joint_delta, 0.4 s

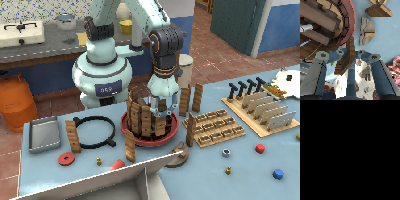R joints -8 32 77 -2 65 9, 561 81 181, -1 -1 -100, 100 0 -1, 7, tips 0 -15 146, 5 9 143, -5 9 143. Torso joints 280. Base. Camera 1129 -180 687, -75 29 -59, 36 93 1

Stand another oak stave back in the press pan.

R498470579510458491523t500532478i472477471m528478471
